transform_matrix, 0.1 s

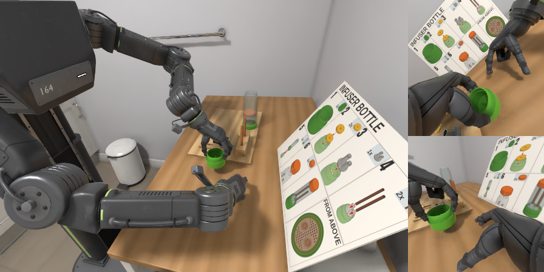R 550 -27 36, -43 57 -70, 80 60 0, 81, tips 13 -8 104, 20 86 105, 5 86 105, -8 34 55, -18 33 50. L 512 63 71, 0 0 -100, -100 3 0, 51, tips 13 -7 105, 20 -69 105, 5 -70 105, -9 -36 47, -18 -35 42. Base. Camera 621 -419 471, -24 80 -55, 97 23 -8
right matrix: -0.417 0.799 -0.433 0.550 0.558 0.601 0.572 -0.027 0.717 -0.003 -0.697 0.036; gripper: 0.081; thumb: 0.013 -0.008 0.104; index: 0.020 0.086 0.105; middle: 0.005 0.086 0.105; ring: -0.008 0.034 0.055; little: -0.018 0.033 0.050
left matrix: -0.028 -1.000 -0.003 0.512 -1.000 0.028 0.004 0.063 -0.004 0.003 -1.000 0.071; gripper: 0.051; thumb: 0.013 -0.007 0.105; index: 0.020 -0.069 0.105; middle: 0.005 -0.070 0.105; ring: -0.009 -0.036 0.047; little: -0.018 -0.035 0.042
base: 0.000 0.000 0.000

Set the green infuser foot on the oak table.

right matrix: -0.417 0.799 -0.433 0.550 0.559 0.601 0.572 -0.027 0.717 -0.003 -0.697 0.036; ring: -0.009 0.034 0.056
left matrix: -0.029 -1.000 0.001 0.511 -1.000 0.029 0.001 0.046 -0.001 -0.001 -1.000 0.039; gripper: 0.036; thumb: 0.014 -0.023 0.103; index: 0.019 -0.062 0.105; middle: 0.005 -0.062 0.103; little: -0.018 -0.035 0.043
